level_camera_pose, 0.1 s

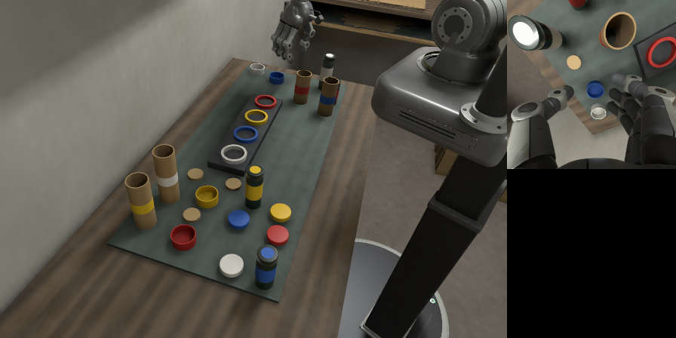R 172 570 1269, 0 100 0, -78 0 -63, 64, tips 0 -44 175, 30 43 177, 0 43 177, -30 43 177. Base. Camera 720, 3 67 74, 100 -5 0
R543642567500600500422500437064t500500500i500500500m500500500r500500500 B500500500

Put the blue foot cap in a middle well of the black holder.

R539647570500600500421500439073t500495501i500505500m500505500r500505500
